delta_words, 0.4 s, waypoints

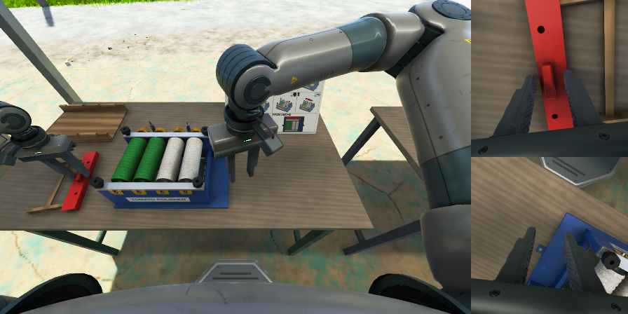R 15 388 245, 0 100 0, -94 0 -34, 40. L -567 536 336, 0 100 0, -98 0 -20, 40. Base. Head 0 52. Camera 571, 0 79 61, 100 0 0

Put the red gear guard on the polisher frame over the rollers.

R right 0 L down 4 tipaway 0 B500500500 E501500
